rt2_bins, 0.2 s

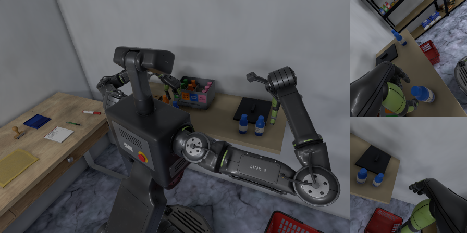R 363 -340 264, 1 0 -100, 100 0 1, 96, tips 15 -12 123, 21 106 124, 4 106 125, -13 107 122, -28 104 102. L 372 215 128, 1 0 -100, -29 96 0, 26, tips 15 -19 124, 15 -75 125, 6 -44 74, -10 -41 66, -21 -39 59. Base. Camera -358 -537 797, 55 58 -60, 66 -74 -10

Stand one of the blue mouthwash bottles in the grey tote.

0 128 128 128 128 128 128 0 128 128 128 128 128 128 128 128 128 128 128 128 128 128 128 127 128 127 128 128 128 186 128 128 128 128 128 128 128 128 128 128 128 128 128 128 128 128 128 128
